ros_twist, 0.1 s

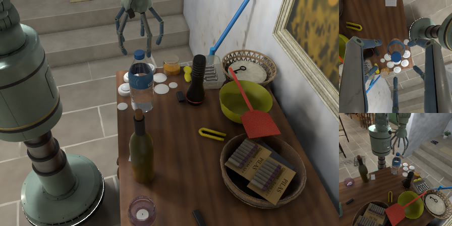R 470 -103 307, 0 0 -100, -21 98 0, 120, tips 0 -70 191, 62 -20 192, 38 52 192, -38 52 192, -61 -20 192. Camera 284 -971 902, 23 64 -73, 95 -31 2

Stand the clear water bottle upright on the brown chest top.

twist: {linear: {x: 0.000, y: -0.001, z: 0.000}, angular: {x: 0.00, y: 0.00, z: 0.00}}
gripper: {position: 0.121}
thumb: {thumb_x: 0.000, thumb_y: 0.000, thumb_z: 0.000}
index: {index_x: -0.037, index_y: 0.006, index_z: 0.000}
middle: {middle_x: -0.023, middle_y: -0.033, middle_z: 0.000}
ring: {ring_x: 0.023, ring_y: -0.033, ring_z: 0.000}
little: {little_x: 0.039, little_y: 0.007, little_z: 0.000}
